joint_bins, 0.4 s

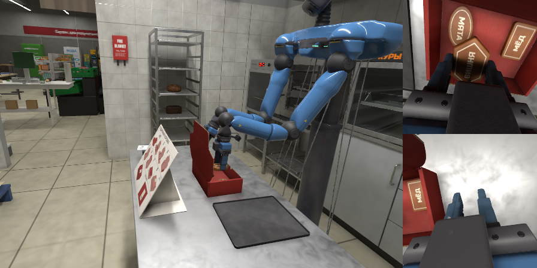R joints -8 10 97 -3 -78 6, 598 -154 921, 49 2 -87, 3 -100 0, 28. L joints -12 24 81 -1 -101 15, 584 117 918, 7 1 -100, 6 -100 0, 57. Torso joints 747. Base. Camera 974 1094 1398, -27 -92 -30, -96 27 4

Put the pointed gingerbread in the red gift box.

128 128 128 128 128 128 77 117 150 65 128 169 135 139 128 128 128 128
